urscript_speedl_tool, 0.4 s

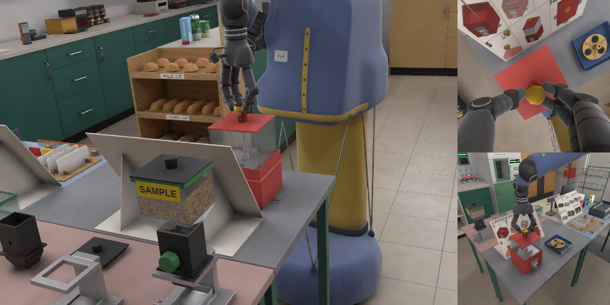R 1 375 1318, 0 100 0, -50 0 86, 27, tips 0 -25 175, 15 25 177, -15 26 177. Base. Camera 654, -3 36 93, 100 9 0

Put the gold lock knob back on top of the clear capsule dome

speedl(in_tool([0.005, 0.003, 0.000, 0.00, 0.01, 1.96]), a=5)
rq_move(234)
set_thumb([0.000, -0.002, 0.003])
set_index([0.000, -0.003, 0.000])
set_middle([0.000, 0.000, 0.000])
set_base([0.000, 0.000, 0.000])
